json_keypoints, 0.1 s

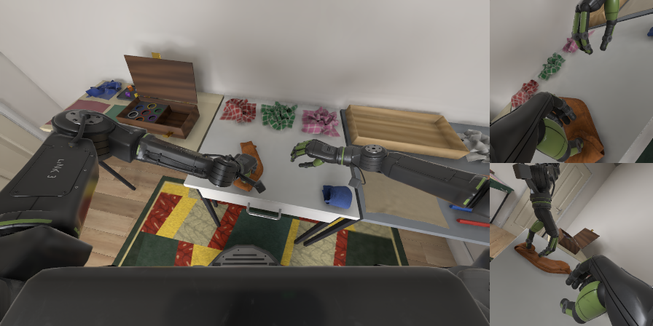R 452 -203 852, 22 45 -87, 39 77 50, 24, tips 15 27 124, 21 66 125, 4 66 125, -13 67 122, -27 68 110. L 417 -17 810, 8 -5 -100, -87 49 -9, 32, tips 15 -23 124, 21 -70 125, 4 -70 125, -13 -71 121, -28 -73 109. Base. Head 0 55. Camera 94 -2 1357, 57 0 -82, 0 -100 0
{"right": {"points": [426.1, -256.4, 955.7, 443.8, -220.0, 840.5, 461.1, -185.7, 862.6], "thumb": [14.9, 26.7, 124.0], "index": [20.7, 65.8, 125.3], "middle": [4.5, 66.4, 125.3], "ring": [-12.7, 67.3, 121.8], "little": [-27.3, 68.4, 109.6]}, "left": {"points": [407.8, -11.5, 929.7, 394.7, -4.4, 807.8, 439.9, -29.9, 812.6], "thumb": [14.9, -23.1, 124.3], "index": [20.9, -70.2, 125.2], "middle": [3.7, -70.2, 125.4], "ring": [-12.7, -70.9, 121.2], "little": [-27.7, -73.1, 108.9]}, "base": [0.0, 0.0, 0.000], "head": [-0.002, 0.961]}

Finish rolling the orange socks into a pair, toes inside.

{"right": {"points": [426.2, -256.3, 955.6, 443.8, -219.9, 840.4, 461.2, -185.6, 862.5], "thumb": [14.9, 26.9, 123.9], "index": [21.3, 65.4, 125.2], "ring": [-12.5, 67.1, 121.9], "little": [-27.3, 68.6, 109.6]}, "left": {"points": [397.0, -5.8, 926.6, 395.9, -5.5, 803.8, 440.6, -30.6, 814.5], "thumb": [14.9, -23.2, 124.3], "index": [21.0, -70.1, 125.1], "middle": [3.8, -70.0, 125.3], "little": [-27.6, -72.8, 108.7]}, "head": [-0.004, 0.961]}
